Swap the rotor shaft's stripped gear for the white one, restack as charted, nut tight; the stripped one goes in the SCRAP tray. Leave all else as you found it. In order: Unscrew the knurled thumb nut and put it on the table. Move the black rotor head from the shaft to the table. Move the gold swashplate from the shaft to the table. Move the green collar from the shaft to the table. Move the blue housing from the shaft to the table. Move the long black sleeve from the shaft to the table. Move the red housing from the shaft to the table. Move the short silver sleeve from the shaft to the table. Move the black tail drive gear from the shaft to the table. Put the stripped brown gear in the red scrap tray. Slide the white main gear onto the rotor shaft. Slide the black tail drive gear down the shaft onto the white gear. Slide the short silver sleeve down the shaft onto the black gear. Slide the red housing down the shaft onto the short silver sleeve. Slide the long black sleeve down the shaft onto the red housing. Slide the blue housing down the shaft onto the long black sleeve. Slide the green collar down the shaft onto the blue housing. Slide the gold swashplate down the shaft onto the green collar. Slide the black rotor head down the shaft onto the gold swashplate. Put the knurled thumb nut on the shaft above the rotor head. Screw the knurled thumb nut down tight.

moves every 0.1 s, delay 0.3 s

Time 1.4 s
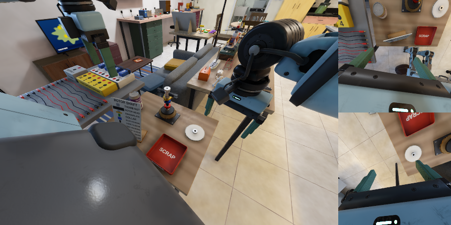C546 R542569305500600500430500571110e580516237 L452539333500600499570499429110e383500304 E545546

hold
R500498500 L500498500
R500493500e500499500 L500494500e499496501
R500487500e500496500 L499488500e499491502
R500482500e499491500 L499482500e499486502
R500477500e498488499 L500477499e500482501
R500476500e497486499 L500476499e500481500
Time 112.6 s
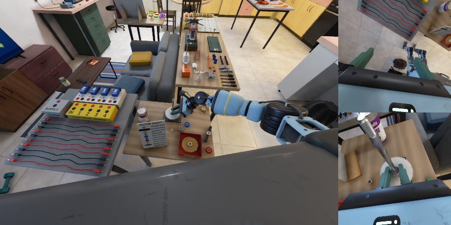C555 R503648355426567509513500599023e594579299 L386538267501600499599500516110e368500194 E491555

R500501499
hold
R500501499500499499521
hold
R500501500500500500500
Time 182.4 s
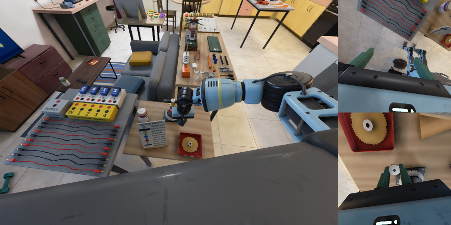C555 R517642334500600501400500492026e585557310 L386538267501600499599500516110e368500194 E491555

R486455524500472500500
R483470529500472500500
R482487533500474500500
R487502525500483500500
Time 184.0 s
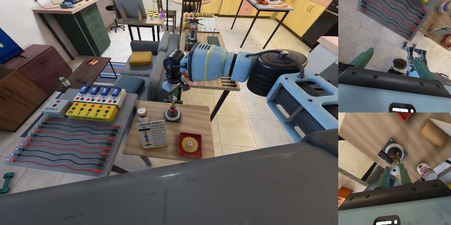C555 R505616355500600500435500424026e570546314 L386538267501600499599500516110e368500194 E491555

hold
R500502499500523500500e499497500
R500502499500546500500
R500502499500555500500
R500502499500556500500
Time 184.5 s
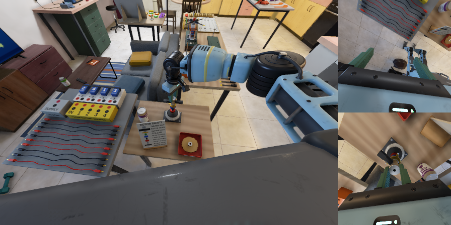C555 R505617355500600500435500424026e569547314 L386538267501600499599500516110e368500194 E491555

R500502499500557500500
R500502499500556500500
R499502499500556500500
R499502499500557500500
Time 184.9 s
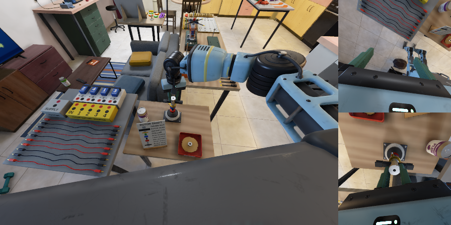C555 R505618355500600500401500489026e569546315 L386539267501600499599500516110e368500194 E491555

R499502499500556499500e498497500
R499502499500556499500
R498502500500556499500
R498502500500556499500
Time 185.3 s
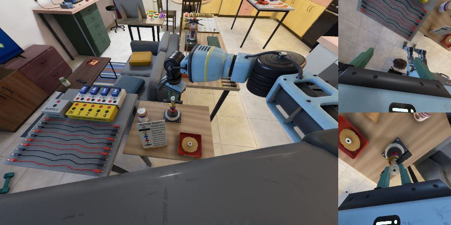C555 R505618355500600500425500567026e570547315 L386538267500600499599500516110e368500194 E491555

R498502500500556499500
R498502500500557499500
R498502501500556499500
R498502501500556500500e497498501
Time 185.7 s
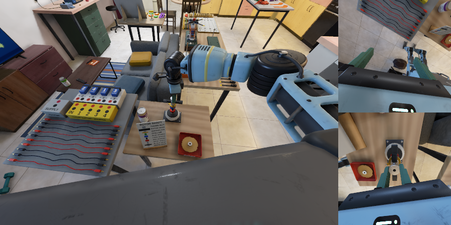C555 R505618355500600500499500600026e569546315 L386538267500600500599500516110e368500194 E491555

R498502501500557500500
R498502501500556499500
R499502502500556499500
R499501502500556499500
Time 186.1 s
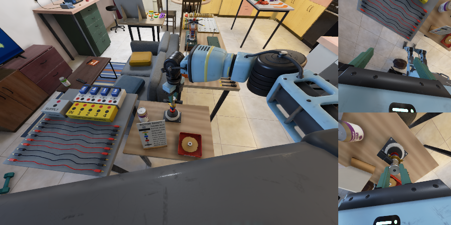C555 R505618355500600500574500568026e569546315 L386538267500600499599500516110e368500194 E491555

R499501502500557499500
R499501502500557499500
R500500502500557499500
R500500502500556499500e498495500
